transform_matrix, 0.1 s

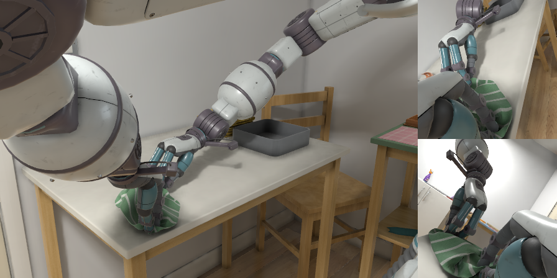R 537 156 31, 1 61 -79, 0 79 61, 0, tips 24 56 150, 33 71 154, 6 66 152. L 441 281 19, 3 -4 -100, -57 82 -5, 0, tips 23 -53 150, 34 -68 153, 6 -63 151. Camera -117 753 439, 61 -73 -30, -77 -64 0
right matrix: -1.000 0.003 0.006 0.537 0.006 0.794 0.607 0.156 -0.003 0.608 -0.794 0.031; gripper: 0.000; thumb: 0.024 0.056 0.150; index: 0.033 0.071 0.154; middle: 0.006 0.066 0.152
left matrix: -0.821 -0.570 0.029 0.441 -0.571 0.820 -0.036 0.281 -0.003 -0.046 -0.999 0.019; gripper: 0.000; thumb: 0.023 -0.053 0.150; index: 0.034 -0.068 0.153; middle: 0.006 -0.063 0.151

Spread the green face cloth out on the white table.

right matrix: -1.000 0.003 0.007 0.537 0.007 0.794 0.607 0.156 -0.003 0.607 -0.794 0.031; thumb: 0.026 0.082 0.137; index: 0.029 0.049 0.144; middle: 0.006 0.059 0.148
left matrix: -0.821 -0.570 0.027 0.440 -0.571 0.820 -0.032 0.282 -0.004 -0.041 -0.999 0.016; thumb: 0.026 -0.082 0.136; index: 0.029 -0.047 0.143; middle: 0.007 -0.056 0.148
